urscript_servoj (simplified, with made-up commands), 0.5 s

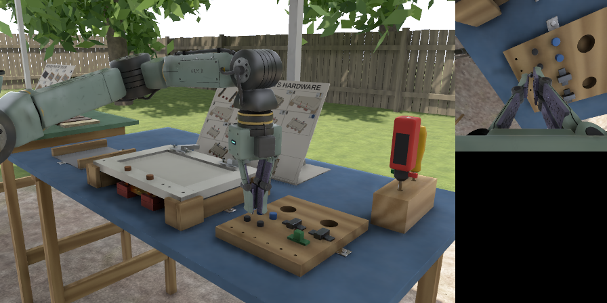R joints -11 102 84 102 -103 -93 19, 595 -329 80, 0 0 -100, 93 -36 0, 8. Torso joints 618. Base. Camera 77 -779 360, 68 68 -26, 71 -71 0
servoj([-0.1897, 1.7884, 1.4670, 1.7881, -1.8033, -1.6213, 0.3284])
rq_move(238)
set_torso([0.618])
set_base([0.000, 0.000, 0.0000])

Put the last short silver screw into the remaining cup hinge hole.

servoj([-0.4024, 1.7848, 1.4270, 1.7220, -1.8049, -1.6771, 0.5959])
rq_move(255)
